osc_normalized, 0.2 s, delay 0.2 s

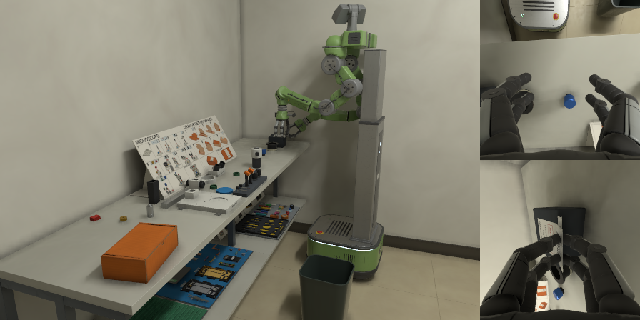R 465 -113 87, 78 13 -61, -60 -10 -79, 0, tips 19 -5 145, 18 5 145, -18 5 145, -18 -5 145. L 400 166 146, 0 0 -100, 0 100 0, 90, tips 18 53 147, 18 -53 146, -18 -53 147, -18 53 146. Base. Camera -466 2399 596, 45 -86 -25, -89 -46 -2

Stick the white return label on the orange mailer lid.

[-0.013, -0.008, 0.155, 0.004, 0.009, -0.001, 1.00, 0.000, 0.000, 0.000, 0.000, 0.000, 0.000, 0.000, 0.000, 0.000, 0.000, 0.000, 0.000, -0.003, -0.001, 0.001, 0.000, 0.000, 0.000, -0.42, 0.000, 0.000, 0.000, 0.000, 0.000, 0.000, 0.000, 0.000, 0.000, 0.000, 0.000, 0.000, 0.000, 0.000, 0.000]
